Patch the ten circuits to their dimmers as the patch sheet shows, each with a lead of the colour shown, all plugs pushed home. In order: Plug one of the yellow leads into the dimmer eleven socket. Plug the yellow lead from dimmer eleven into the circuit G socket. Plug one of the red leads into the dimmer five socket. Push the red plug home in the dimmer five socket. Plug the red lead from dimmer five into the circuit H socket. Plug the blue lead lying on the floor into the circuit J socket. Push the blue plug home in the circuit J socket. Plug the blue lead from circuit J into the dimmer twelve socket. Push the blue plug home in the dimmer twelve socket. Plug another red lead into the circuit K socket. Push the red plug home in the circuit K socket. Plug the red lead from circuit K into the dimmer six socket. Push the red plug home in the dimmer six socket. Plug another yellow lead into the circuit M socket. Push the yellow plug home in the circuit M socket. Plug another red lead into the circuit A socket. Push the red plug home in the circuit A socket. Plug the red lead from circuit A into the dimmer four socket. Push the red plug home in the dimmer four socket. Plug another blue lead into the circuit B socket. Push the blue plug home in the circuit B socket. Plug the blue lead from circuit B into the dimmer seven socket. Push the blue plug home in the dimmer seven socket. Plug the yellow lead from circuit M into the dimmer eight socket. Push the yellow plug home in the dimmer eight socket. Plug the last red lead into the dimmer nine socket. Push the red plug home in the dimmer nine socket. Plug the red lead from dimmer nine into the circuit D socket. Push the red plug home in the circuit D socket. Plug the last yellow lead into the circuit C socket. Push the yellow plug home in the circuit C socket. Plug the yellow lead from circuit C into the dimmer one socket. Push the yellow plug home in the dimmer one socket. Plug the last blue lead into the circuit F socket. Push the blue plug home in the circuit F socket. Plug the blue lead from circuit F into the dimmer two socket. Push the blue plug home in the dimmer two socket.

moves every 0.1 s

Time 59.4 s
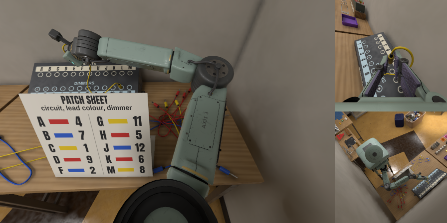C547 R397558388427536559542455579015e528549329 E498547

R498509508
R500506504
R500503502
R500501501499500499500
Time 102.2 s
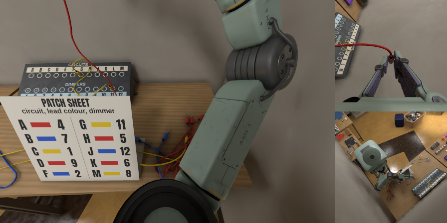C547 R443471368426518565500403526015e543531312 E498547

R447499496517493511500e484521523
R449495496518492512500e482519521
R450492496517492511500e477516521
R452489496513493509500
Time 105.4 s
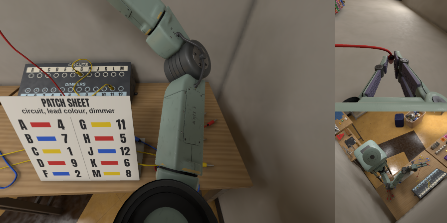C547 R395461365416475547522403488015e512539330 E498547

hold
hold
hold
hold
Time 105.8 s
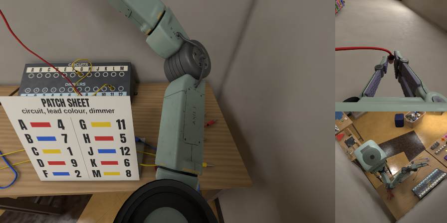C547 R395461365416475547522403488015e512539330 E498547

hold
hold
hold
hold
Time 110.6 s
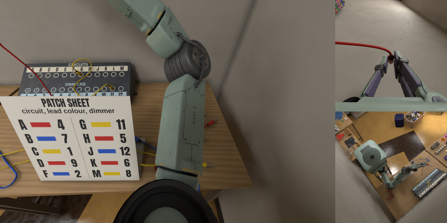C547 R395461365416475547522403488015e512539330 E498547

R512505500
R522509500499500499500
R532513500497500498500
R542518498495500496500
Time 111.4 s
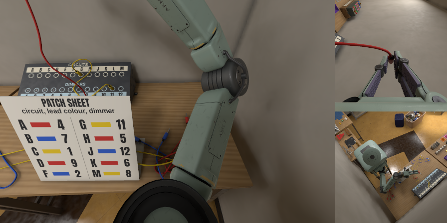C547 R427477364415494552511401506015e539547323 E498547

R539538497479500491500
R530541497477499494500
R521545496474499496500
R508547496474498499500e508517500
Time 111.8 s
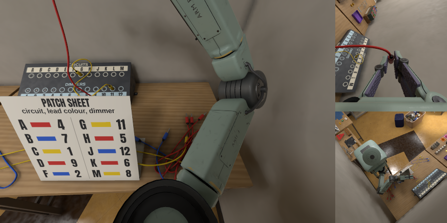C547 R440492362415516550503406534015e549552319 E498547

R495547496474498500500e502518504
R480547496475500501500e495513507
R469544497478502501500
R459541497481504500500
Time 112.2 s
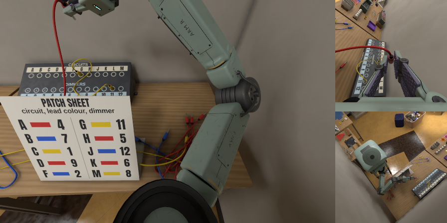C547 R433515360414533540504428569015e548558321 E498547

R454537498485506499500
R450534499488508498500
R447532500490509497500
R445530501492509497500
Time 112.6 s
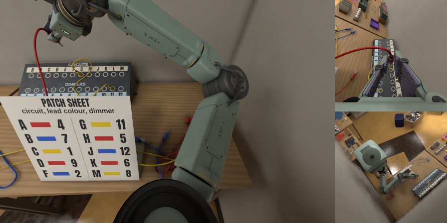C547 R411530360420543541511444582015e537551326 E498547

R445528502494509497500
R445528503495509498500e452486512
R446529504497508498500
R445532506498506499500
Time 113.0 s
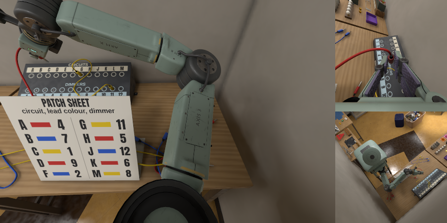C547 R387544362427551547519450584015e517545331 E498547

R448533508499504500500
R457535510500502500500
R464538511500501500500
R475535511
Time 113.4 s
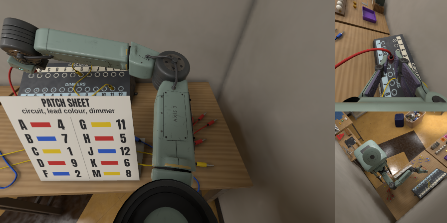C547 R370557366430552549522451584015e499548335 E498547

R486528510
R494520508
R498514506
R499507503
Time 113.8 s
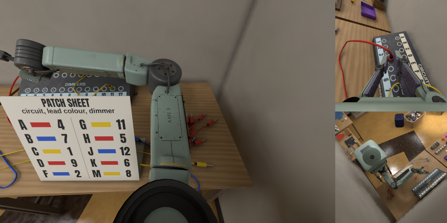C547 R364569370429551549523451584015e496554336 E498547

R500503502
hold
R500501500
hold
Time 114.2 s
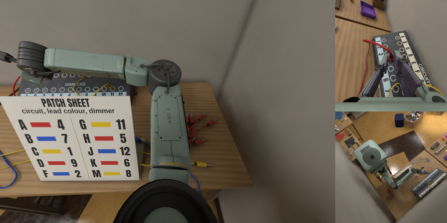C547 R364570370430551549523451584015e496555336 E498547

hold
hold
hold
hold
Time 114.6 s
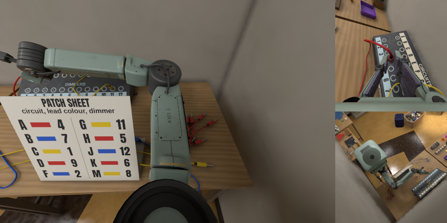C547 R364570370430551549523451584015e496555336 E498547

R500503502
R500507504500501499500
R500511507
R499515509
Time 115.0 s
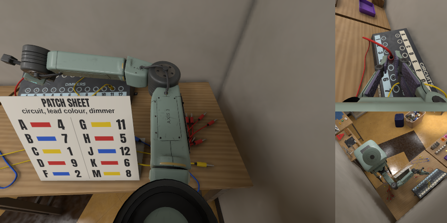C547 R364573372431552549523451584015e496556337 E498547

R499519511500500499500
R499521512
R500521512
R500519511
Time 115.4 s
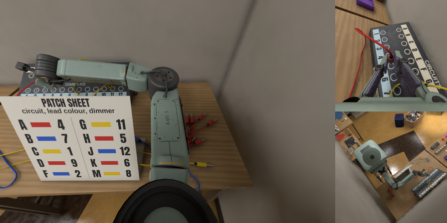C547 R364583378431553549523451584015e495561338 E498547

R500515509
R500512507
R500509505
R500509505
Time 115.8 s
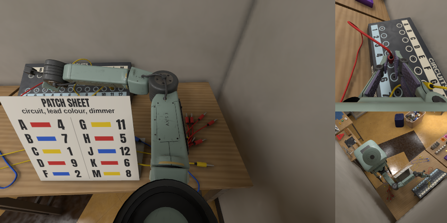C547 R364588380431553549523451584015e495564338 E498547

R500511506
R501513507
R502513507
R503513507
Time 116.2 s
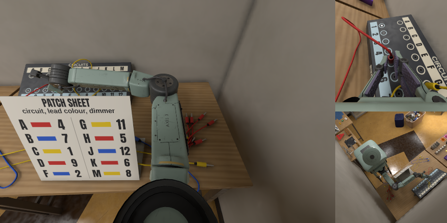C547 R364592383430552549523451584015e495567339 E498547

R502517509
R502517510
R502519511
R502521512
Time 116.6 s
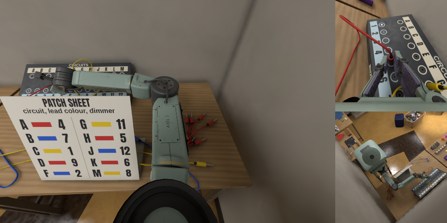C547 R364594384428550549522450584015e496570339 E498547

R502521512
hold
hold
hold
R502508505
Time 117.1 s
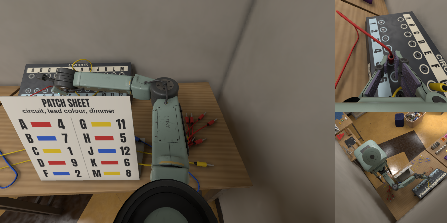C547 R364596385429551549522451584015e496571339 E498547

R501504502
R501501501
R501500500499501498510
R501500500500501499507
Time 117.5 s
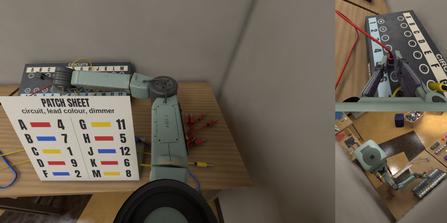C547 R364596385430553549522451584016e495569339 E498547

hold
hold
R499498499
R497493497
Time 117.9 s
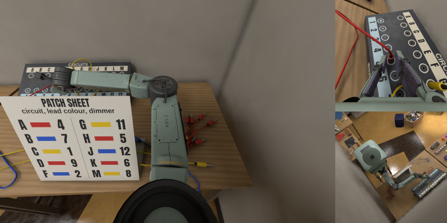C547 R364595385431553550523451584022e495569339 E498547

R495487494
R494485492
R494485492
R494485493
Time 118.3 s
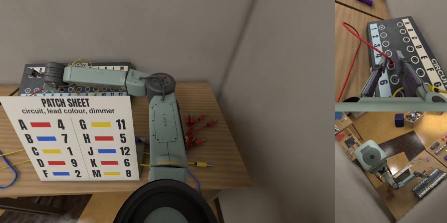C547 R362590382431553550523451584022e493566338 E498547

R495485493
R496490495
hold
R500500500
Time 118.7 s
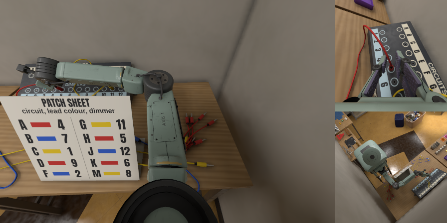C547 R360585380431553550523451584022e491563338 E498547

R500500500500500500488
hold
hold
hold
hold
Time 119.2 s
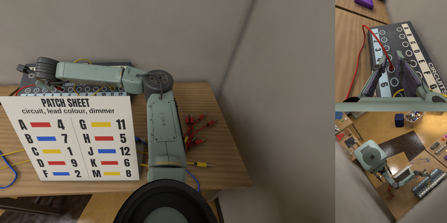C547 R360585380431553550523451584021e491563338 E498547

hold
hold
hold
hold
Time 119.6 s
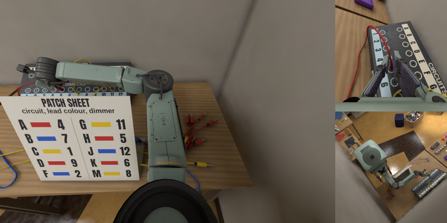C547 R360585380431553550523451584010e491563338 E498547

R501502502
R502505503
R502509505e503501500
R502512506
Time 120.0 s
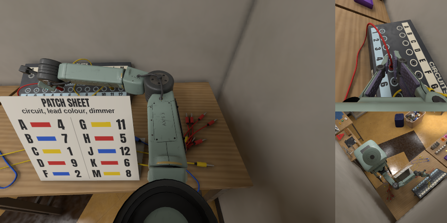C547 R360587380431553550523451584010e492564338 E498547

R502512507
R501512506
R501514507
R501517509
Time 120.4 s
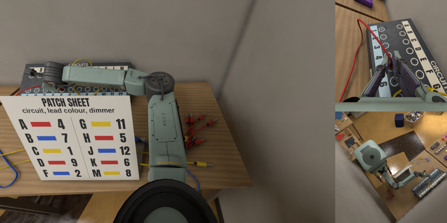C547 R361589383430551550523450584010e492565339 E498547

R500517508
hold
hold
hold
hold
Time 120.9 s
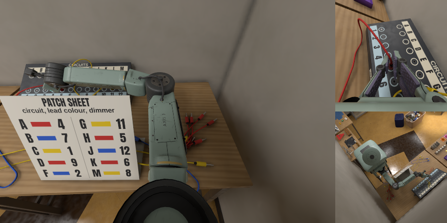C547 R360589383430551550523449583010e492566339 E498547

R500510505
R500505503
R500502501
R500500500499501499519
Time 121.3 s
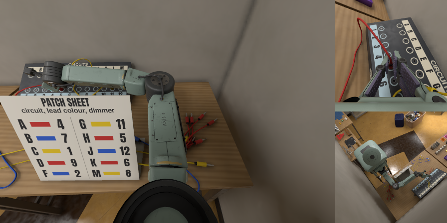C547 R361589382431552550523450584010e492565338 E498547

R499500500499500500500
hold
hold
R500499499
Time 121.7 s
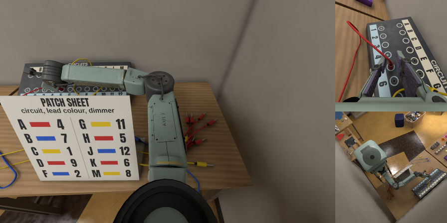C547 R361589382431553550523451584028e492565338 E498547

hold
R501499499
R504497497
R509494492
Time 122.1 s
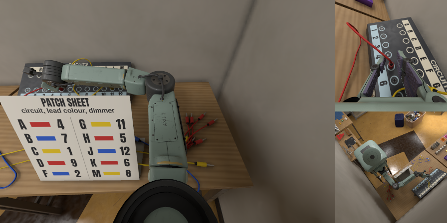C547 R362588381431553550523451584029e493564338 E498547

R517490483
R524488475498501500500
R525488466491501501500
R523489460482502501500
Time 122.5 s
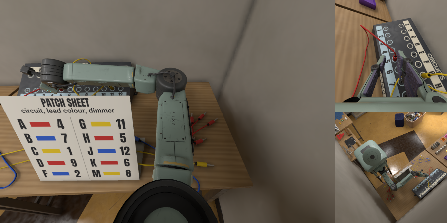C547 R371583371431554547524456586029e503561338 E498547

R518491464475504500500
R514492472471506499500
R512493479469507498500
R511493481469508497500
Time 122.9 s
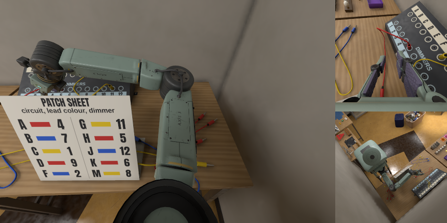C547 R378580358434570528532493594029e505560337 E498547

R511494483469510496500
R512493485470512495500
R512493487471513495500
R512494488472514495500
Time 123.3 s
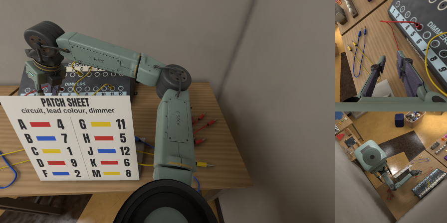C547 R383577351441581504549531582029e503559337 E498547

R513494490473516495500
R514494491474517495500
R514495493475518494500
R515495494475519494500
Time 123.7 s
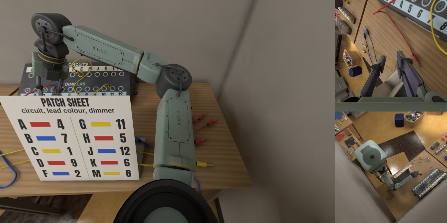C547 R388574347445583488566552553029e504558337 E498547

R515495496476520494500
R515496497477520493500
R515497498478521492500
R515498499479521492500
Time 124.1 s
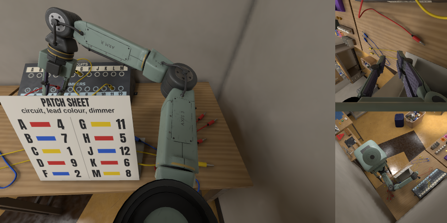C547 R395572345447581474583556504029e508557336 E498547

R516499501480522492500
R517499502480523491500
R516500503482522490500
R515502503483523489500
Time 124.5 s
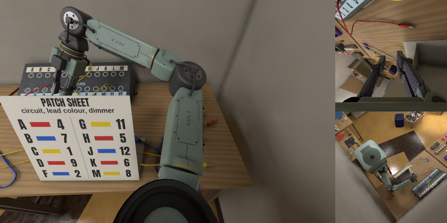C547 R403572345447579468583539460029e514555335 E498547

R516503504484524488500
R516504505485524487500
R516505505487525487500
R515506505489525486500e511486493
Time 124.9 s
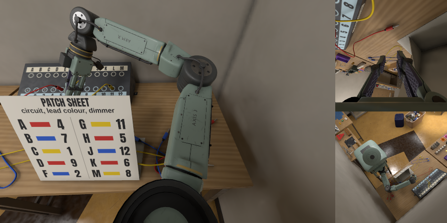C547 R410574347450581469565512425029e520549332 E498547

R515508506490526486500e510484492
R516510507491527487500
R517513507492528487500
R518517508494527488500
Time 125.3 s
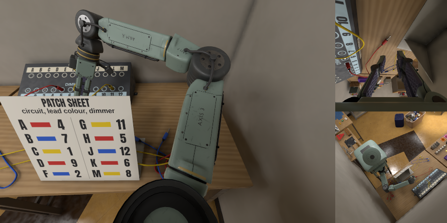C547 R417578350455586477529489405029e525541327 E498547

R518526508496525490500
R518533508497523491500
R514535507498515494500
R509532504499507497500
